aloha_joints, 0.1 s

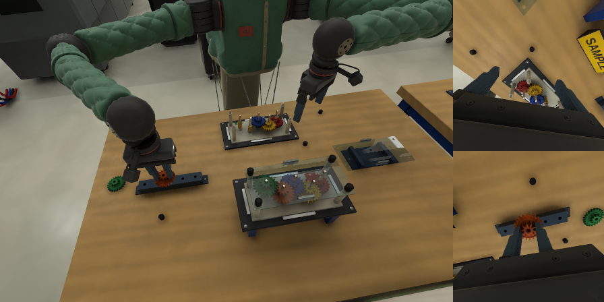R joints 98 61 -92 97 93 -94 39, 799 -444 110, 1 0 -100, -7 -100 0, 27. L joints 100 33 -89 111 -80 93 -70, 682 24 149, 0 0 -100, 53 -85 0, 110. Torso joints 557. Camera 1127 -302 587, -61 8 -79, 19 98 -5
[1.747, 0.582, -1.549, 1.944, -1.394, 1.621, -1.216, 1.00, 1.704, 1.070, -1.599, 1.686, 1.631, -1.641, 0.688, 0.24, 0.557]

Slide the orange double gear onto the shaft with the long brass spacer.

[1.742, 0.630, -1.566, 1.919, -1.413, 1.620, -1.121, 1.00, 1.723, 1.063, -1.605, 1.789, 1.651, -1.642, 0.814, 0.00, 0.555]
